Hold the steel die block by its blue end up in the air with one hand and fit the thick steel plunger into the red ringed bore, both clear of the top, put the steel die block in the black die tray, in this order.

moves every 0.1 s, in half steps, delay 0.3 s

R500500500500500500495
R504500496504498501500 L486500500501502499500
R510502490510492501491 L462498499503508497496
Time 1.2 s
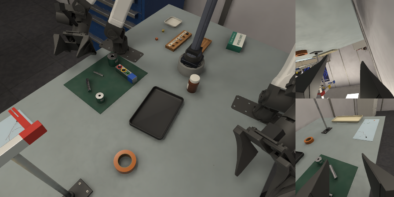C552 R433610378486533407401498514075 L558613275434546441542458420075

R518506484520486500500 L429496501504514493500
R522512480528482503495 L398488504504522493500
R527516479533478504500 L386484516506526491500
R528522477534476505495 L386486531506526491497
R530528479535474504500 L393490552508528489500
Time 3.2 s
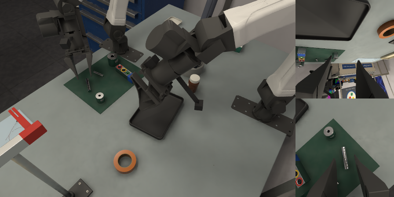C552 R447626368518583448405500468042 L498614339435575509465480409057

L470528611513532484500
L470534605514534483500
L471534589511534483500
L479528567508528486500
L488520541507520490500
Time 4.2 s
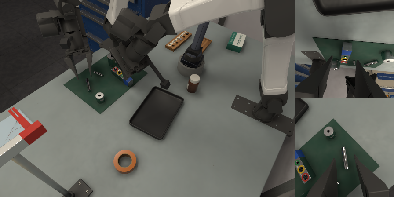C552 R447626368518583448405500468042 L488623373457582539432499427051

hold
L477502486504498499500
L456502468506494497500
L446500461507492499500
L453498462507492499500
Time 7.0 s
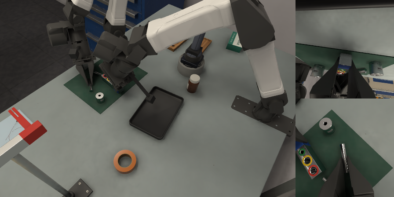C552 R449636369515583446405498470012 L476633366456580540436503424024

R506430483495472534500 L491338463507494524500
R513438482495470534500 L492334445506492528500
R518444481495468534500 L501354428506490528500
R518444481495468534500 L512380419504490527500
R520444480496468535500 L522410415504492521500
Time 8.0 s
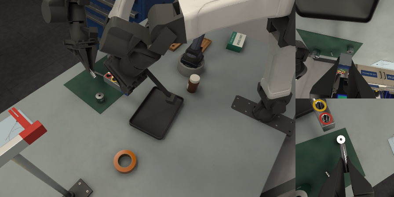C552 R457613363503584446430463439012 L489610339451580534446503416024

R530458476493470533500 L501452473
R528458474493470533500
R525458474492470534500 L486458503
R525460472493468535500
R524460467492468534500
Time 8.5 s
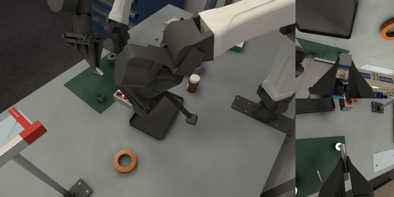C552 R464604358495583444458447426012 L497610325452581532450504414024

R524462464492470534500 L485458507502504518500
R524462464490470533500
R525464466490470533500
R522466466490470533500
R522468466492468534500
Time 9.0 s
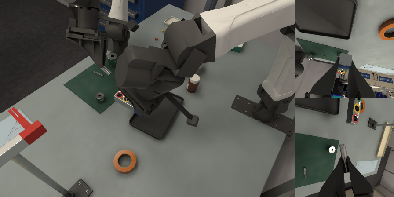C552 R470598353488579440492439421012 L497610326452581532449504414024

R521468467490470533500
R520470469490470533500
R520470469490470533500
R520470469490470533500
R521472467490470533500
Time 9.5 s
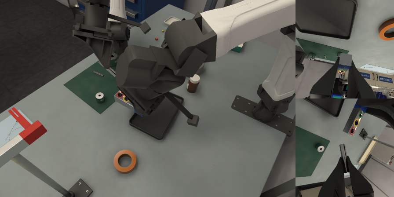C552 R475594348484574435526439425012 L497610325452581532450504414024

R518476467489470531500
R517478469490470533500
R514478472492470531500
R514480472492470531500
R511482472489470531500
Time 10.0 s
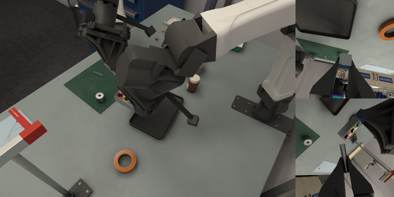C552 R479592343483568428558448437012 L497610325452581532450504414024

R510482473489470531500
R510486473490470533500
R508496477493470533500
R508500480493470533500
R507504482493470533500
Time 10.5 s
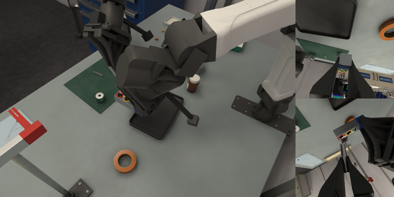C552 R482590339485561422583464456012 L497610325452581532450504414024

R507508484496470533500
R506508486496470533500
R507508487495470531500
R506512486496476524500
R503516486497484517500
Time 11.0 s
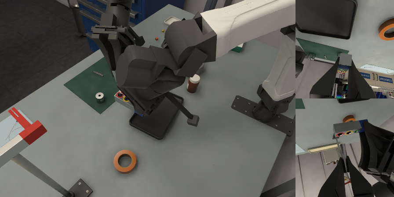C552 R483590335489556417597487479012 L497610325452581532450504414024

R503512489
hold
R504500493497496500500
hold
hold
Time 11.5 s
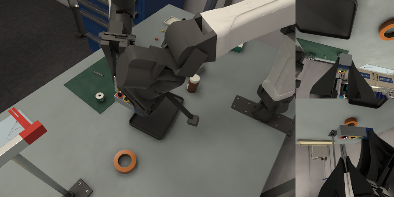C552 R483593334492553416600502492012 L497610325452581532450504414024

R506504494499500496500
R506508491499500490500
R507510490498500487500
R504510490497500489500
hold
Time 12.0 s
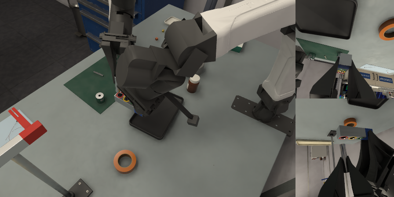C552 R483594333493554416600501493012 L497610325452581532450504414024

hold
hold
R499498496496500496500
R497498497
R497500497
R499498496
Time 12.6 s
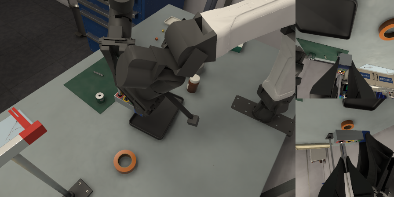C552 R484595333496554416600496493012 L497610325452581532450504414024

R499500496 L480458506
R499502496497502497500 L479456504502504521500
R506502497501500499500 L475450503502504524500
R508504500504498499500 L469446503500504525500
R501508504504500501500 L470448502
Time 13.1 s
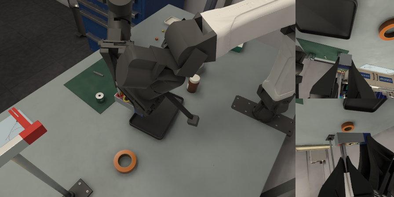C552 R484597333497554416600495493012 L497610325452581532450504414024

R493512510504500504500 L475448500500502523500
R487512507500502503500 L476450507503504523500
R486510503500504500500 L476448513504506521500
R496504496500502497500 L472444514506508525500
R503500491501500496500 L466440512503506528500
R504514499506500500500 L465438510502506530500
R501528507510500504500 L465438502502504530500
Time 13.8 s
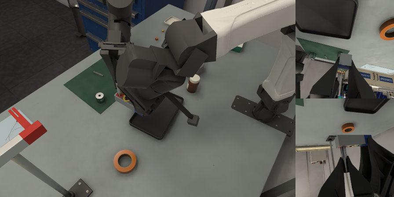C552 R483599333497555416600495493012 L497610326452581533449505414024

R499528510509500503500
R496524510506502500500 L465436507
hold
hold
hold
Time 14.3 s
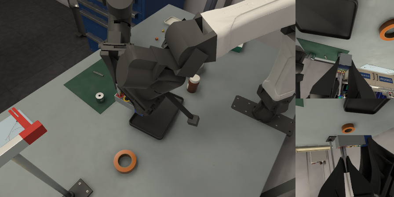C552 R484599333497555416600495493012 L497610325451581532450504414024

R499526513506500503510
R500528514
R497534514507500501500 L462434507
R500526508506500497500 L462432507502506533500
R501514501506500497500
R503506497506500497490
